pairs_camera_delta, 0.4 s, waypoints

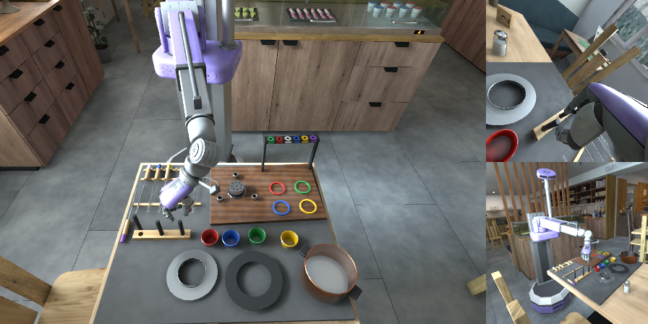R -194 162 819, -2 69 73, -87 34 -35, 12, tips 15 26 122, 15 69 123, 6 36 87, -9 31 78, -18 32 70. Base. Camera 841, 3 -69 -72

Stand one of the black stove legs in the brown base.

position x=+0 y=+3 z=+2 rotation rx=-0.3 ry=+0.0 rz=+0.3 grip=+1 thumb thumb_x=+0 thumb_y=+0 thumb_z=+0 index index_x=+0 index_y=+1 index_z=+0 middle middle_x=+0 middle_y=+0 middle_z=+0 ring ring_x=+0 ring_y=+0 ring_z=+0 little little_x=+1 little_y=+0 little_z=+0
